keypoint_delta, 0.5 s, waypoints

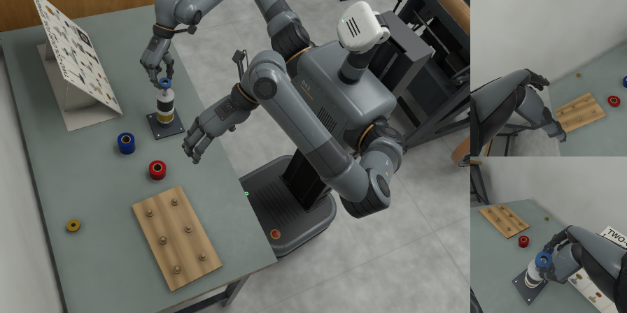R -82 1042 859, 25 95 -18, -67 3 -74, 19, tips 17 22 123, 26 70 125, 6 45 64, -14 43 56. L 57 822 521, 0 100 0, 83 0 56, 96, tips 17 13 122, 29 -106 123, 6 -107 125, -18 -107 121. Base. Camera 2058, 12 86 50, 99 -14 0

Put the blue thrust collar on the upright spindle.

R500541499490500489510499511t501503499i500497499m500500500r500500500 L500500499 B500500500
